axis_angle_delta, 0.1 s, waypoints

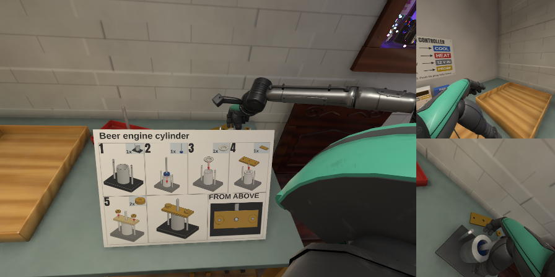R 442 -506 120, -4 2 -100, 83 -55 -4, 73, tips 15 2 125, 24 90 126, 6 90 126, -10 42 59, -22 41 54. L 485 249 204, 61 -41 -67, -78 -48 -41, 96, tips 15 12 123, 21 -106 124, 4 -106 125, -13 -107 122, -28 -104 102. Base. Head -41 37. Camera 107 -57 555, 54 -53 -66, -65 -75 6

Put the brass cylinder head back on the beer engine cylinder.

right position: 0.0 0.0 0.0; rotation: 0.29 0.96 -0.02 0.6; gripper: 7.7; thumb: 0.0 -0.1 0.0; index: 0.0 0.3 0.0; middle: 0.0 0.3 0.0; ring: 0.0 -0.1 0.4; little: 0.1 -0.1 0.4
left position: 0.0 0.0 0.0; rotation: -0.15 0.96 0.22 0.1
base: 0.0 0.0 0.0
head: 0.2 0.0
